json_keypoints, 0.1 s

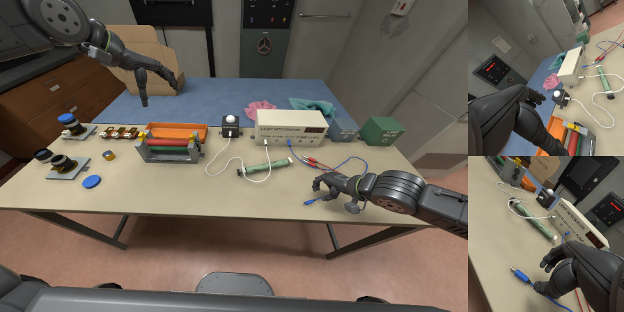R 389 -272 57, 0 5 -100, 93 36 2, 23, tips 13 21 105, 20 57 105, 6 57 105, -9 34 55, -18 33 50. L 526 216 316, 4 -8 -100, -78 61 -8, 81, tips 13 10 103, 18 -89 104, 3 -90 105, -11 -90 102, -24 -88 86. Base. Camera 131 3 523, 66 3 -75, 4 -100 0
{"right": {"points": [388.6, -278.0, 177.2, 368.5, -279.3, 57.0, 408.8, -263.9, 57.8], "thumb": [12.8, 21.5, 104.6], "index": [20.2, 57.2, 105.1], "middle": [5.5, 57.3, 105.5], "ring": [-8.6, 34.3, 55.2], "little": [-17.6, 33.0, 49.9]}, "left": {"points": [520.9, 224.9, 435.8, 486.7, 246.7, 312.1, 565.6, 184.8, 320.3], "thumb": [12.6, 10.3, 103.3], "index": [17.7, -89.0, 104.3], "middle": [3.3, -89.5, 105.2], "ring": [-10.6, -90.1, 102.1], "little": [-23.7, -87.9, 85.7]}, "base": [0.0, 0.0, 0.000]}

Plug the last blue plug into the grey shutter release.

{"right": {"points": [387.4, -276.9, 173.4, 367.1, -278.1, 53.2, 407.4, -262.7, 54.0], "thumb": [12.5, 22.0, 104.6], "index": [20.2, 57.3, 105.1], "middle": [5.5, 57.2, 104.7], "ring": [-8.6, 34.3, 55.4], "little": [-17.3, 33.0, 49.9]}, "left": {"points": [520.5, 224.8, 436.0, 486.3, 246.6, 312.3, 565.3, 184.7, 320.6]}}
